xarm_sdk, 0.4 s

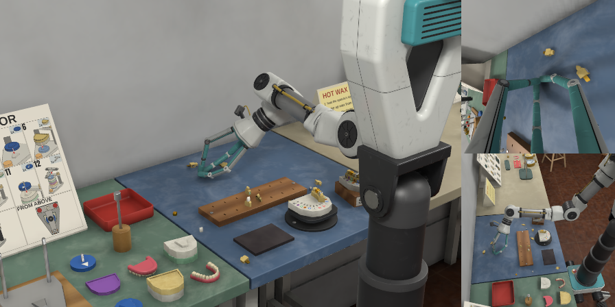R 721 -59 17, 45 59 -67, -40 -53 -74, 0, tips 0 0 197, 7 5 200, -9 1 198. Base. Camera -753 879 869, 74 -52 -42, -58 -82 -1
arm.set_servo_cartesian([720.8, -58.6, 17.2, -132.0, 0.1, -37.0])
arm.set_gripper_position(0)
arm.move_thumb(0.0, 0.3, 197.1)
arm.move_index(7.4, 4.8, 200.0)
arm.move_middle(-9.4, 0.6, 198.2)
base.move(0.0, 0.0, 0.0)

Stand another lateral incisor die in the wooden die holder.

arm.set_servo_cartesian([720.8, -58.9, 14.0, -132.1, 0.1, -37.0])
arm.set_gripper_position(34)
arm.move_thumb(0.0, -12.1, 198.7)
arm.move_index(11.3, 7.9, 200.0)
arm.move_middle(-9.4, 6.5, 199.2)
base.move(0.0, -0.1, 0.0)
